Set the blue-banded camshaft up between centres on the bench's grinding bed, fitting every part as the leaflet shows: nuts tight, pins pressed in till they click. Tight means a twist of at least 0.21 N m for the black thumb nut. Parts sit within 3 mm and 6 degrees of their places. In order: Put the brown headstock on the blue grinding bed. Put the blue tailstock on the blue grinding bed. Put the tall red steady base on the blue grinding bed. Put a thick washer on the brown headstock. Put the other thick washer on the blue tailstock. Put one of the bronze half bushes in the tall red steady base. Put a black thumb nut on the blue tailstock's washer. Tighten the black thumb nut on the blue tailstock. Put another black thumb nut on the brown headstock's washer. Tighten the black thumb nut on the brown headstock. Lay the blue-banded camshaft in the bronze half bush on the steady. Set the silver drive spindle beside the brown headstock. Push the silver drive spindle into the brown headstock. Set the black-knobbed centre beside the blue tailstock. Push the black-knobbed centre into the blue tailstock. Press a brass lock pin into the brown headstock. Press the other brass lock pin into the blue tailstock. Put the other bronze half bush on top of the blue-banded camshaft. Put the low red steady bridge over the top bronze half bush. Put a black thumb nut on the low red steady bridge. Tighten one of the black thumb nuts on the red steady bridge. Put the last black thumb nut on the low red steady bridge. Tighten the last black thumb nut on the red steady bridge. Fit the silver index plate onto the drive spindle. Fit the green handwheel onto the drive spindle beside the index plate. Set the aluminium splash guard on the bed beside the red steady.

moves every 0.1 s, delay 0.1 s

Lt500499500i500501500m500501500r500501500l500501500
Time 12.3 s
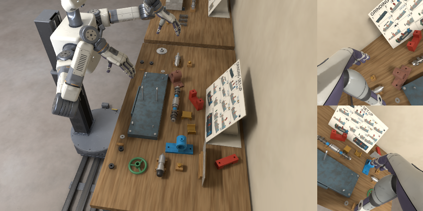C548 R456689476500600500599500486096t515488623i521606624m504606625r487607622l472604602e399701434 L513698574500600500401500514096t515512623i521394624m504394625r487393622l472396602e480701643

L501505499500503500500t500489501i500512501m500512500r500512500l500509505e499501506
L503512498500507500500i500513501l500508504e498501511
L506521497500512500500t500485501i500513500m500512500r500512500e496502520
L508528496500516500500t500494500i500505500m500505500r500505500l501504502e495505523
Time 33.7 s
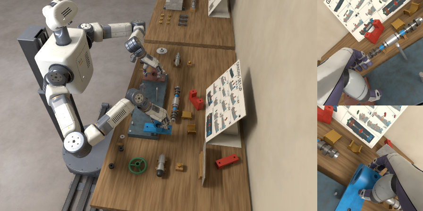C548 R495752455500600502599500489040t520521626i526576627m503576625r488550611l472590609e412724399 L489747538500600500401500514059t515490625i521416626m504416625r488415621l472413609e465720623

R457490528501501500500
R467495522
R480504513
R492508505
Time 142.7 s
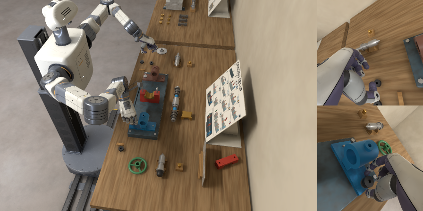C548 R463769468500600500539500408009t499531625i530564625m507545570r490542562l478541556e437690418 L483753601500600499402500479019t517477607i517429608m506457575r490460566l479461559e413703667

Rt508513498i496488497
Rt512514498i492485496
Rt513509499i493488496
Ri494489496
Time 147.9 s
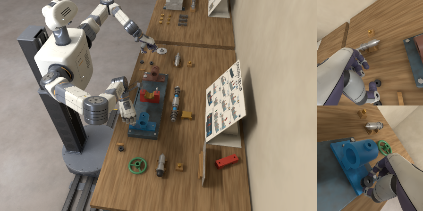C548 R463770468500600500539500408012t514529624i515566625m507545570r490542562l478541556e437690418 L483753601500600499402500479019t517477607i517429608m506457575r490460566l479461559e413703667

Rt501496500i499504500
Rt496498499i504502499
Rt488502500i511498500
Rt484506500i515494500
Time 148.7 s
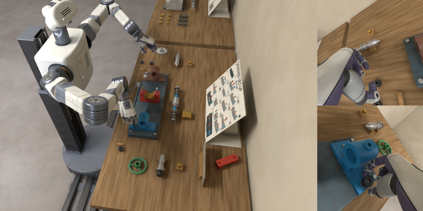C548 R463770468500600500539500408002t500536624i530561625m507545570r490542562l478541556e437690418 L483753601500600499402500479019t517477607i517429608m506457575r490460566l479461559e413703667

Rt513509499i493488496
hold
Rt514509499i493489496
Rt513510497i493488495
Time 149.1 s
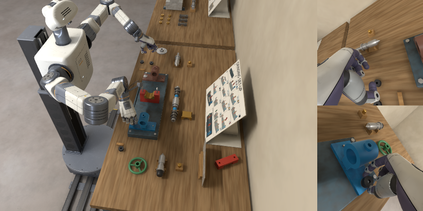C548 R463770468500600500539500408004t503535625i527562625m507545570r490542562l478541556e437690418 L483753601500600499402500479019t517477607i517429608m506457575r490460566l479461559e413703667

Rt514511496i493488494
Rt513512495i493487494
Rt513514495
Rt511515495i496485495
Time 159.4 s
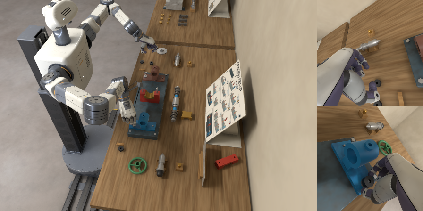C548 R463770468500600500539500408018t516525624i515571625m506545570r490541563l479540557e437690418 L484753602500600499402500479019t517477607i517429608m506457575r490460566l479461559e413703667

Rt500499500i500499500
Rm500500501
Rt500499500i500499500m500500502r500500502l500500501
Rt499499500l500500502
Rm500500502
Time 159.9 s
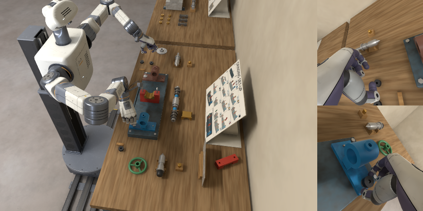C548 R463770468500600500539500408019t516524624i515571625m507545571r490541564l479540558e437690418 L484753601500600499402500479019t517477607i517429608m506457575r490460566l479461559e413703667

R500499498m500500502r500500502l500499501
R500498498l500499501
R500498498
Rm500499501
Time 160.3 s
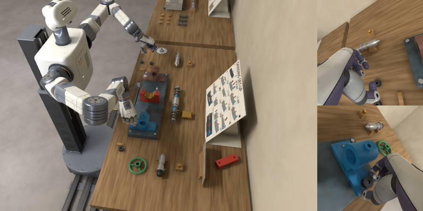C548 R463769467500600500539500408019t515523624i515571625m507544573r490540566l479539560e437690417 L484753601500600499402500479019t517477607i517429608m506457575r490460566l479461559e413703667

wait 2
Rt500505500i500495500
hold
Ri500495500
Rt500499500i500495500
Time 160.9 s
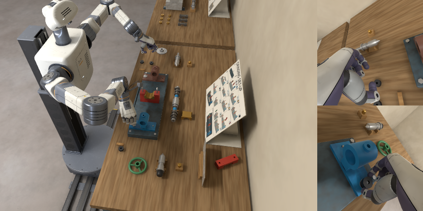C548 R463769467500600500539500408014t515526624i515567626m507543574r490540566l479539560e436690417 L484753601500600499402500479019t517477607i517429608m506457575r490460566l479461559e413703667

Ri500495500
Rt501510497i501491497r500500499l500500499
Rt503526492i504477491m500500497r500500497l500500498
Rt504535486i506468484l501500497
Rm500500497r500500497
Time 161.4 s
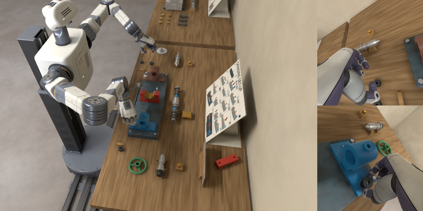C548 R463769467500600500539500408010t515528624i516563625m507544572r490540564l479539558e436690417 L484753601500600499402500479019t517477607i517429608m506457575r490460566l479461559e413703667

Rt503525491i503476490m500500497r500500497l501501497
Rt503519494i503481493m500500497
Rt504524492i504477491m500500497r500500497l500500498
Rt504528490i505474489m500500497r499500497l500500498
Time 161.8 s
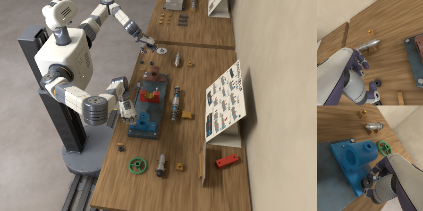C548 R463769467500600500539500408011t514528624i515563625m507544568r491540561l479540555e436690417 L484753601500600499402500479019t517477607i517429608m506457575r490460566l479461559e413703667

Rt505533487i506469486m500500497l500500498
Rt506536484i507466483m500500497r500501497l500501498
R500500500500505500500t506538482i507464481m500500497l500501498
R500500500500512500500m500501498r500501498
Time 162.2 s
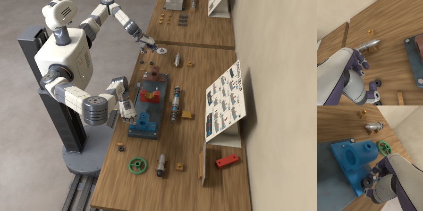C548 R463769467500600500538500407010t514528624i516563625m507544564r490541557l479541552e437690417 L484753601500600499402500479019t517477607i517429608m506457575r490460566l479461559e413703667

R500499500500518500500m500501498r499501499l500501499
R500500500500520500500l500501499e508498510
R499500500500521500500e508490513
R499499500500520500500t512538483r500502499
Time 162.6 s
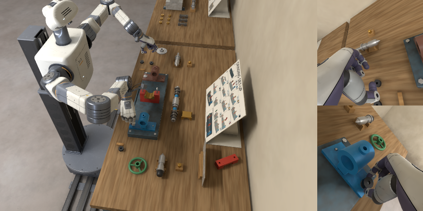C548 R464769467500600500513500401010t509529623i517563625m507545563r490542556l478542551e440689421 L484753601500600499402500479019t517477607i517429608m506457575r490460566l479461559e413703667

R498499500500518500500
R498500500500515500500e504500505
R499499500500513500500t516538483i505464481
R502499501500511500500
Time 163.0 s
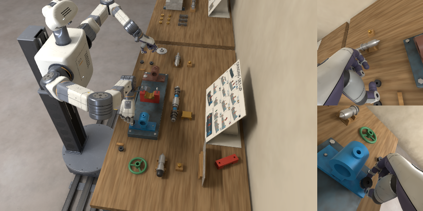C548 R463769467500600499492500400009t509530623i517562625m507545563r490543556l478542551e441688423 L483753601500600499402500479019t517477607i517429608m506457575r490460566l479461559e413702667

R502500501500510500500
R502500501501509500500t516538482i506466482e501496503
R502499500501509500500
R502499501500510500500e501490504
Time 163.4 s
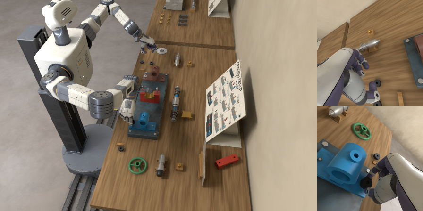C548 R462769467500600500480500402008t508530623i516562625m507545563r490543556l478542551e442688424 L483753601500600499402500479019t517477607i517429608m506457575r490460566l479461559e413703667

R503500501500510500500
R503499501500510499500t518538482i506467483
R503499500501508499500
R503499500501506499500t520537482
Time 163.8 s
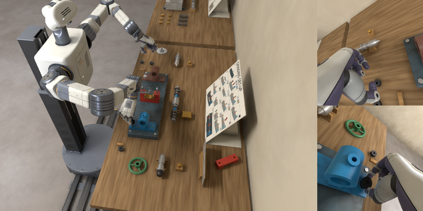C548 R462769467500600499468499405008t507531623i516561625m507545563r490543556l478542551e442687425 L483753601500600499402500479019t517477607i517429608m506457575r490460566l479461559e413703667

R503499500500505500500
R503500501500504500500t521538481
R503500501500504500500
R503499500501504499500t522538481
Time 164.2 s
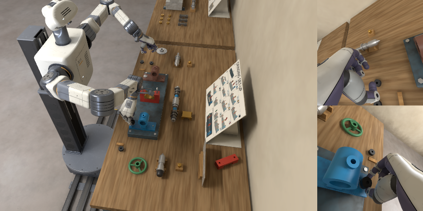C548 R462769467499600499464499407007t507531623i517562625m507545563r490543556l478542551e443687426 L483753601500600499402500479019t517477607i517429608m506457575r490460566l479461559e413703667

hold
hold
R501500500500500500500
hold
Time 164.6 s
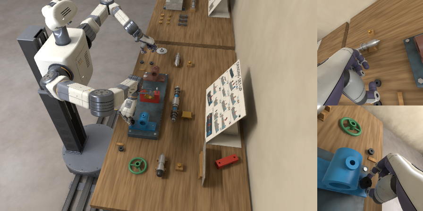C548 R462769467500600500462500407007t507531623i517561625m507545563r490543556l478542551e442687425 L483753601500600499402500479019t517477607i517429608m506457575r490460566l479461559e413703667

hold
Ri506469484
R507500497t506533484i506469483
hold
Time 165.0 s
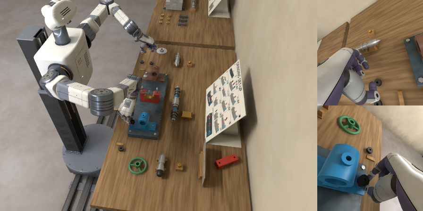C548 R460770468499600500463499407001t512535622i516558624m507545562r490543556l478542551e443688426 L483753602500600499402500479019t517477607i517429608m506457575r490460566l479461559e413703667

hold
Rt511531485i507467482
Rt510521490i506471484m500500501
Rt506500500i503487494m500499503r500498503l500500502
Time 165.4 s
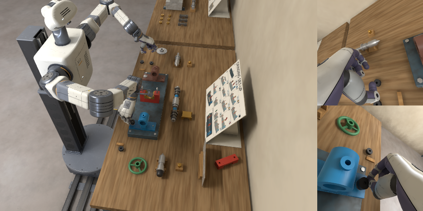C548 R460770467499600499462499408000t511553616i517553623m507545563r490543556l478542551e442688425 L483753601500600500402500479019t517477607i517429608m506457575r490460566l479461559e413703667

Rt504479506i500508501m499499507r500498507l501497504
Rt502468507i499519503m499499510r500498506l500498506
Rt502468507i498520503l500499504
Rt503465508i498513502m500500505r500500502l500500502
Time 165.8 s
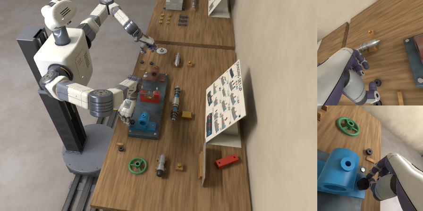C548 R461769466499600499462499408000t508547616i517570626m506543572r490541562l478540556e442687425 L483753601500600500402500479019t517477607i517429608m506457575r490460566l479461559e413703667

Rt506464508i499503500r500500502l501500502
Rt509466507i499498499r500500502
Rt511480503r500500502
Rt503503501l500500502
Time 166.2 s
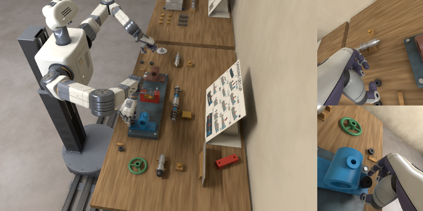C548 R463770468500600500462499407034t516508624i516572626m506543574r490541564l479540558e443687425 L484754602499600499402499479019t517477607i517429608m506457575r490460566l479461559e413703667

Rt499512500r500499501
Rt497513500r500499501
R501497500
R503491500500501500500
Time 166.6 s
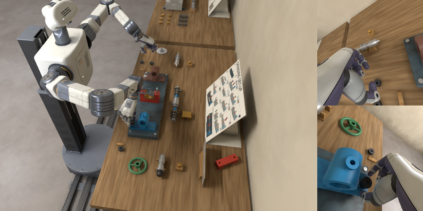C548 R463769467500600500462500407022t515520624i515572626m506543574r490540566l478539560e442687425 L484753601500600499402500479019t517477607i517429608m506457575r490460566l479461559e413703667

R502485500
R502484500
R500488501
R500494501t500501500
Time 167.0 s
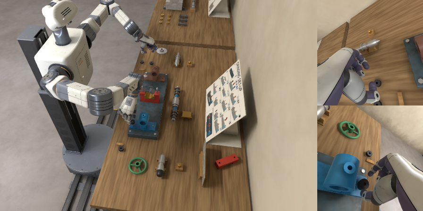C548 R463764467500600500461500408022t515521624i515572626m506543574r490540566l478539560e441685425 L483753601500600499402500479019t517477607i517429608m506457575r490460566l479461559e413703667

R500498500
hold
hold
R502495509500497500500t499497500i499503500e503489509
R504489519500494500500e507479521
